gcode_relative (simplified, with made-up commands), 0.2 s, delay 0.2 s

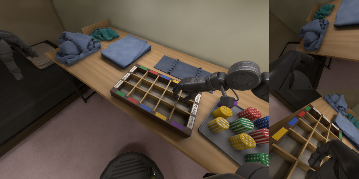R 360 -291 73, 0 0 -100, 68 73 0, 11, tips 15 34 124, 24 60 126, 6 60 126, -10 42 63, -22 40 58. L 496 284 237, 0 0 -100, -100 0 0, 96, tips 15 12 123, 21 -106 124, 4 -106 125, -13 -107 122, -28 -104 102. Base. Head -11 43. Camera 153 -17 467, 59 -14 -79, -19 -98 3

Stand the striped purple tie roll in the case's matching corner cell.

T1 G91 G1 X0.0 Y-0.1 Z13.0 A0.0 B0.0 C0.0 S11.7
T1 M100 (ring) 0.0 -1.0 0.1
T1 M100 (little) 0.8 -1.1 0.9
